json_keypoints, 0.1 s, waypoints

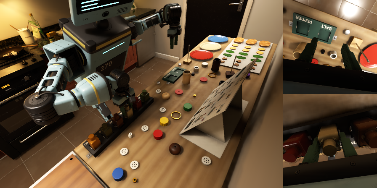R 385 -184 904, 1 0 -100, -2 -100 0, 44. L 345 378 1044, 1 1 -100, -9 100 1, 55. Base. Camera 844 -543 1479, -53 56 -64, 78 62 -10
{"right": {"points": [383.9, -184.6, 1024.1, 385.2, -152.5, 904.2, 384.0, -216.1, 904.1]}, "left": {"points": [343.7, 377.2, 1163.7, 341.3, 415.4, 1044.0, 347.8, 341.1, 1043.4]}, "base": [0.0, 0.0, 0.000]}

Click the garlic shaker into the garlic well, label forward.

{"right": {"points": [384.2, -185.0, 1020.3, 385.0, -157.3, 900.4, 383.9, -212.0, 900.2]}, "left": {"points": [344.1, 376.6, 1163.8, 341.7, 414.8, 1044.1, 348.2, 340.5, 1043.5]}, "base": [0.8, 0.0, 0.000]}
